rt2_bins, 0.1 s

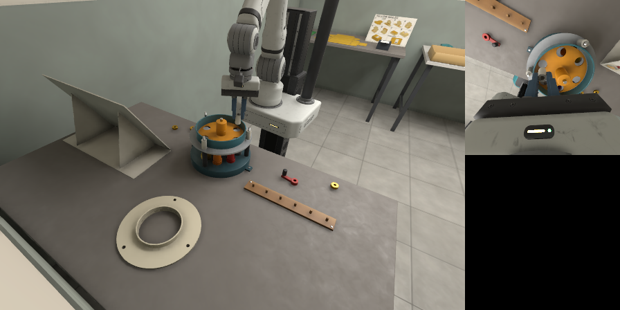R 446 99 216, 0 1 -100, 58 -81 0, 16. Base. Camera 993 458 578, -64 -44 -63, -59 80 5

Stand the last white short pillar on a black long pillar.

0 125 111 133 128 128 146 255 128 128 128
